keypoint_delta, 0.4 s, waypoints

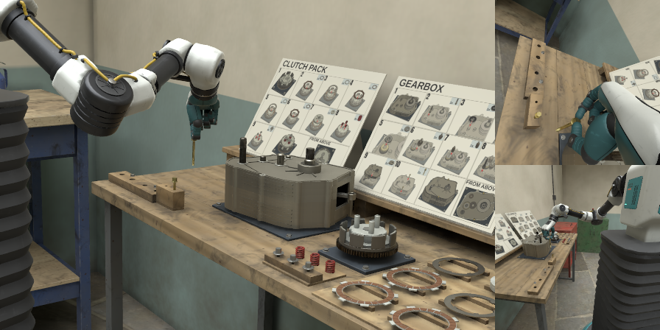R -112 364 1755, 1 100 2, -13 -2 99, 0, tips 17 35 106, 19 56 108, 6 44 63, -10 41 57, -22 41 51. Base. Camera 534, 1 23 97, 100 -3 0

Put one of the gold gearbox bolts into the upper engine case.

R581481448500501501501499510t501507497i502493495m500501499r500502499l500500500 B500500500
